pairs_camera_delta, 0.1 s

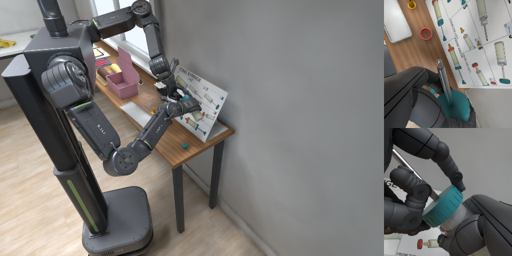R 4 -104 1101, 17 17 97, 84 -54 -5, 0, tips 13 30 102, 18 47 103, 4 35 98, -11 41 100, -23 54 91. L -26 -145 1072, 81 57 10, 36 -36 -86, 45, tips 15 -9 105, 20 -66 105, 5 -67 105, -8 -35 48, -18 -34 43. Base. Camera 1725, 0 -77 -64

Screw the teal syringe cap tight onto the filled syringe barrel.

R: position x=+0 y=+0 z=+0 rotation rx=+0.0 ry=-0.2 rz=+0.1 thumb thumb_x=-1 thumb_y=+21 thumb_z=-9 index index_x=+0 index_y=-9 index_z=-3 middle middle_x=+0 middle_y=-2 middle_z=-2 ring ring_x=+0 ring_y=-1 ring_z=+0 little little_x=+1 little_y=-1 little_z=+0 | L: position x=+0 y=-1 z=+0 rotation rx=-1.4 ry=-2.3 rz=+0.4 grip=-15 thumb thumb_x=-2 thumb_y=-32 thumb_z=-8 index index_x=-1 index_y=+16 index_z=-3 middle middle_x=+0 middle_y=+17 middle_z=-5 ring ring_x=+0 ring_y=+0 ring_z=+0 little little_x=+0 little_y=+0 little_z=+0 | base forward=+0 left=+0 turn_left=+0.0
